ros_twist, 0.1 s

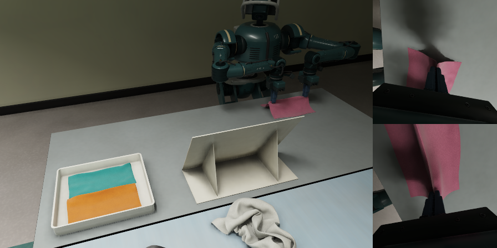R 352 -42 69, 2 1 -100, 100 6 2, 2. L 342 158 69, 2 0 -100, 100 6 2, 2. Base. Camera 1610 -827 807, -83 20 -53, 25 97 -2

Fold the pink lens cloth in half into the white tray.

right_twist: {linear: {x: -0.002, y: 0.001, z: 0.108}, angular: {x: 0.00, y: -0.05, z: 0.00}}
right_gripper: {position: 0.004}
left_twist: {linear: {x: -0.002, y: -0.003, z: 0.104}, angular: {x: 0.00, y: -0.05, z: 0.00}}
left_gripper: {position: 0.000}
cmd_vel: {linear: {x: 0.000, y: 0.000}, angular: {z: 0.00}}
